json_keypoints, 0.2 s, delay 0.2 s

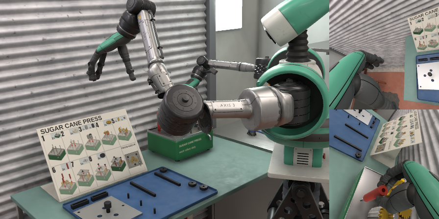R 489 -520 242, -2 3 -100, 63 78 1, 12, tips 15 30 124, 24 59 125, 6 55 125, -10 43 56, -22 42 51. L 505 207 527, 0 0 -100, -100 0 0, 96, tips 15 12 123, 21 -106 124, 4 -106 125, -13 -107 122, -28 -104 102. Base. Camera -28 1253 739, 33 -91 -26, -94 -33 -4
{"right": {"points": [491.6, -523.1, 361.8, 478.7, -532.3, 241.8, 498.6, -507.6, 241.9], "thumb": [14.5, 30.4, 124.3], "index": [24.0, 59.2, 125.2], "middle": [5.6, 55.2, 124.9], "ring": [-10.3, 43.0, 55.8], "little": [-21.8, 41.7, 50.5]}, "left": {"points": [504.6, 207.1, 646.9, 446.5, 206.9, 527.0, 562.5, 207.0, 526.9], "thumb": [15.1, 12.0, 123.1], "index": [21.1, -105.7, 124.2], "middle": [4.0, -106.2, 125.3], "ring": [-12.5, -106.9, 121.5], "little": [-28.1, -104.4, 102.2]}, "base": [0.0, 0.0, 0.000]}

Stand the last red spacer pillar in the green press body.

{"right": {"points": [491.6, -522.2, 317.2, 482.6, -526.8, 197.2, 495.1, -511.2, 197.4], "thumb": [16.8, 47.5, 119.2], "index": [22.6, 50.0, 121.8], "middle": [5.5, 49.4, 122.4], "ring": [-10.6, 42.4, 56.3], "little": [-21.4, 41.7, 50.6]}, "left": {"points": [504.6, 207.7, 646.1, 446.5, 207.4, 526.2, 562.5, 207.5, 526.0]}, "base": [0.1, 0.1, 0.000]}
